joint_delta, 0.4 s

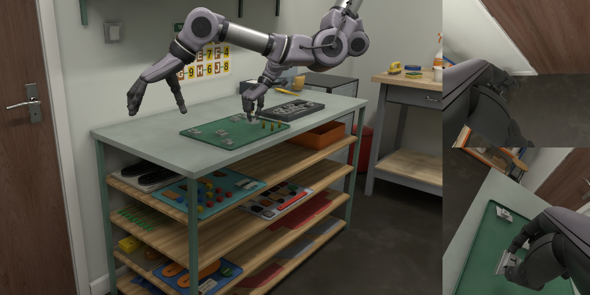R joints -26 1 107 28 -49 -44, 303 -208 931, 4 4 -100, 85 53 6, 7, tips 13 31 124, 22 63 126, 5 44 68, -12 42 60, -27 39 54. L joints 22 23 85 23 -70 -2, 594 426 1134, 0 0 -100, -100 0 0, 96, tips 15 12 123, 26 -105 124, 5 -106 125, -16 -106 122, -40 -102 103. Torso joints 727. Base. Camera 460 1371 1389, -2 -94 -35, -100 2 1

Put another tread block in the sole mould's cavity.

R498501501502501500493t501507498i500494499m500500499r500500500l500499500 L498500502499500501500t500500500 B448450395
